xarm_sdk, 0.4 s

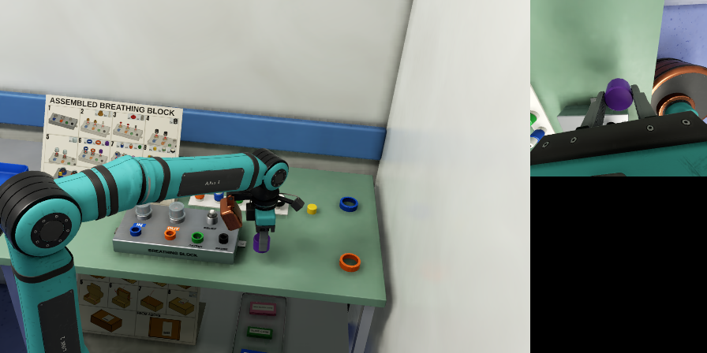R 354 -474 883, 0 0 -100, -100 8 0, 43. Base. Camera -713 -251 1845, 80 -17 -57, -16 -98 5
arm.set_servo_cartesian([353.5, -474.1, 883.3, 179.9, -0.2, -94.4])
arm.set_gripper_position(333)
base.move(0.0, 0.0, 0.0)

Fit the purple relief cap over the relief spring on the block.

arm.set_servo_cartesian([433.8, -402.8, 920.2, 180.1, 0.0, -73.9])
arm.set_gripper_position(287)
base.move(0.0, -0.1, 0.0)
